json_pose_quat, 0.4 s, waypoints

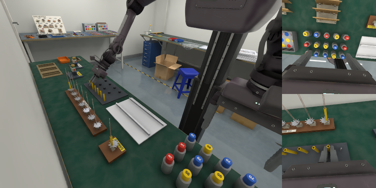R 428 -510 17, 69 -1 -72, -1 -100 0, 7. L 406 238 216, 0 0 -100, 0 -100 0, 110. Base. Camera 673 229 430, -57 -61 -54, -75 65 6
{"right": {"position": [0.428, -0.510, 0.017], "rotation": [0.002, 0.927, -0.004, 0.374], "gripper": 0.007}, "left": {"position": [0.406, 0.238, 0.216], "rotation": [0.000, 1.000, 0.000, -0.001], "gripper": 0.110}, "base": [0.000, 0.000, 0.000]}

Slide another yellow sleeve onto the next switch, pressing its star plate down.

{"right": {"position": [0.449, -0.494, 0.111], "rotation": [0.003, 0.927, -0.003, 0.375], "gripper": 0.008}}
